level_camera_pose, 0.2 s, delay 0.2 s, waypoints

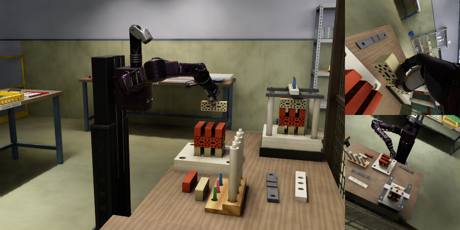R 204 302 1699, 41 90 -11, 26 0 96, 24, tips 13 21 104, 21 57 105, 6 58 105, -9 36 47, -18 35 43. Base. Camera 586, 0 21 98, 100 0 0
R551575675541590489526500596024t500500500i500500500m500500500r500500500l500500500 B500500500

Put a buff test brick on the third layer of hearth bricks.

R551575675540591488528500596010t502525491i498486496m499487495 B499415500
